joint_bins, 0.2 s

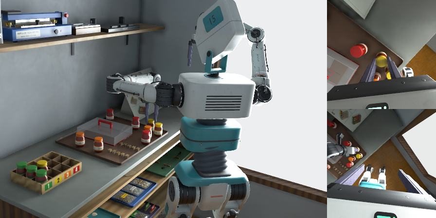R joints 148 8 -122 66 -32 99 -134, 436 -63 1278, 0 0 -100, 0 -100 0, 128. L joints 86 43 -90 101 86 -88 61, 466 199 926, 0 0 -100, 6 -100 0, 40. Torso joints 392. Base. Camera -1414 636 1679, 91 -25 -33, -23 -97 8

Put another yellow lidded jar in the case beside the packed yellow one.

128 128 128 129 128 127 128 255 140 129 130 129 138 120 128 59 129 128 128 128
